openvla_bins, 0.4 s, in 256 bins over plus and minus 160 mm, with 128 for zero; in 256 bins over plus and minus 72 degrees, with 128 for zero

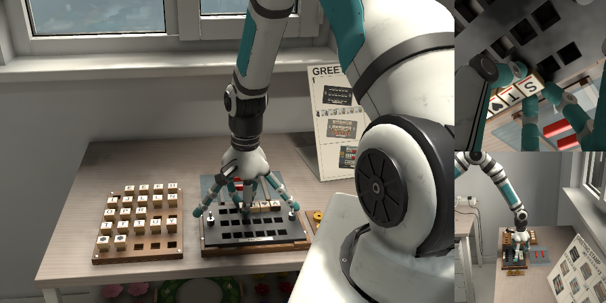R 38 118 977, 1 88 48, -9 -48 87, 23, tips 0 -19 147, 106 -35 135, 11 16 146, -12 16 146, -108 -35 134. Base. Camera 1350, -1 -88 -48

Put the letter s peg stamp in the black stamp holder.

128 129 129 128 128 128 40 128 126 129 126 129 131 129 130 129 127 129 128 128 128 128 128 128 128
